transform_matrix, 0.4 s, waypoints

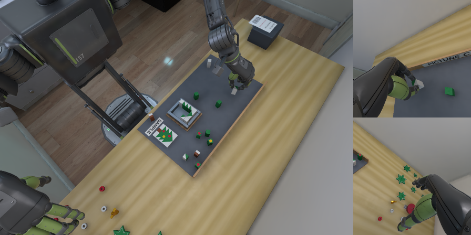R 479 -334 274, 0 0 -100, 100 0 0, 96, tips 15 -12 123, 21 106 124, 4 106 125, -13 107 122, -28 104 102. L 593 279 90, 0 0 -100, -93 -36 0, 4, tips 15 -33 125, 16 -60 125, 7 -43 69, -10 -41 61, -21 -40 55. Base. Camera 673 -151 672, -28 28 -92, 77 64 -4
right matrix: 0.001 1.000 -0.002 0.479 1.000 -0.001 0.000 -0.334 0.000 -0.002 -1.000 0.274; gripper: 0.096; thumb: 0.015 -0.012 0.123; index: 0.021 0.106 0.124; middle: 0.004 0.106 0.125; ring: -0.013 0.107 0.122; little: -0.028 0.104 0.102
left matrix: 0.356 -0.935 -0.001 0.593 -0.935 -0.356 0.005 0.279 -0.005 -0.001 -1.000 0.090; gripper: 0.004; thumb: 0.015 -0.033 0.125; index: 0.016 -0.060 0.125; middle: 0.007 -0.043 0.069; ring: -0.010 -0.041 0.061; little: -0.021 -0.040 0.055
base: 0.000 0.000 0.000

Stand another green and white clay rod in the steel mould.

right matrix: 0.001 1.000 -0.002 0.479 1.000 -0.001 0.001 -0.335 0.001 -0.002 -1.000 0.274
left matrix: 0.764 -0.645 -0.015 0.544 -0.645 -0.764 -0.001 0.182 -0.011 0.011 -1.000 0.112; gripper: 0.000; thumb: 0.015 -0.039 0.123; index: 0.016 -0.055 0.124
